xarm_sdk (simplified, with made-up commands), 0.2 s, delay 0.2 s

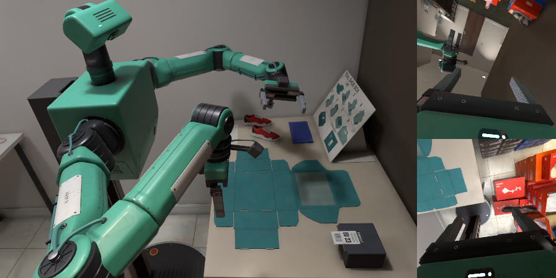R 409 -289 395, 0 0 -100, 0 -100 0, 110. L 590 31 453, 2 -99 -10, 98 4 -20, 110. Base. Camera 497 -858 940, -15 82 -55, 99 9 -12
right.set_servo_cartesian([409.3, -289.2, 395.3, -179.9, 0.1, 0.0])
right.set_gripper_position(850)
left.set_servo_cartesian([590.1, 31.2, 452.6, -116.5, 77.3, 155.3])
left.set_gripper_position(850)
base.move(0.0, 0.0, 0.0)

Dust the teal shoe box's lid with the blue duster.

right.set_servo_cartesian([409.4, -288.8, 395.8, -179.9, 0.1, 0.0])
left.set_servo_cartesian([732.8, 170.6, 401.4, -90.4, 30.2, 221.7])
base.move(0.1, -0.2, 0.0)
